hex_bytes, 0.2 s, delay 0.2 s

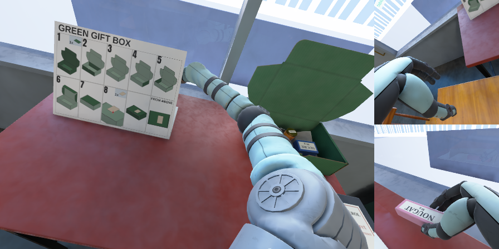R -64 408 660, -74 67 -11, -14 1 99, 26, tips 12 18 104, 18 56 105, 3 55 105. L -494 188 -95, 0 100 0, 40 0 -92, 53, tips 13 -7 104, 18 -72 105, 3 -72 105. Base. Head -45 35. Camera 1271, 12 70 71, 99 -17 0

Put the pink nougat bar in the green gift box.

7C27AC73F800800800DDB80080080080080080080080080080080080080080080058F800800800800800800800800800800800800800800
